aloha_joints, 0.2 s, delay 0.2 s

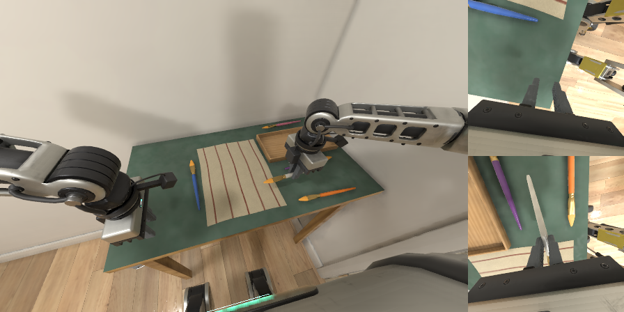R joints 76 66 -89 121 -102 82 -39, 362 -262 67, 0 -1 -100, -100 -9 0, 11. L joints 111 42 -127 138 -96 64 6, 280 153 87, 0 0 -100, -100 -6 0, 28. Torso joints 399. Base. Head -12 48. Camera 117 -16 471, 65 -14 -74, -21 -98 0
[1.940, 0.735, -2.215, 2.411, -1.677, 1.112, 0.104, 0.25, 1.319, 1.151, -1.561, 2.112, -1.777, 1.439, -0.689, 0.10, 0.399, 0.000, 0.000, 0.000, -0.209, 0.839]

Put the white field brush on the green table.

[1.939, 0.736, -2.216, 2.410, -1.678, 1.111, 0.104, 0.25, 1.295, 0.879, -1.556, 2.148, -1.828, 1.503, -0.370, 0.00, 0.399, 0.000, 0.000, 0.000, -0.208, 0.838]
